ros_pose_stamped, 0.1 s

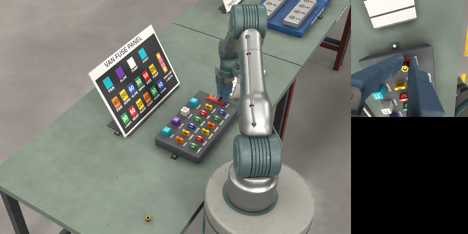R 204 -560 71, 0 0 -100, -69 72 0, 14. Base. Camera 23 973 1346, 18 -72 -67, -97 -25 0
pose: {position: {x: 0.2035, y: -0.5601, z: 0.0713}, orientation: {x: 0.371, y: -0.928, z: 0.001, w: 0.003}}
gripper: {position: 0.0144}
base: {forward: 0.0000, left: 0.0000, turn_left: 0.000}

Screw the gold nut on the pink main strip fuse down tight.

pose: {position: {x: 0.2054, y: -0.5536, z: 0.0718}, orientation: {x: 0.118, y: -0.993, z: 0.000, w: -0.001}}
gripper: {position: 0.0125}
base: {forward: 0.0001, left: 0.0001, turn_left: 0.000}
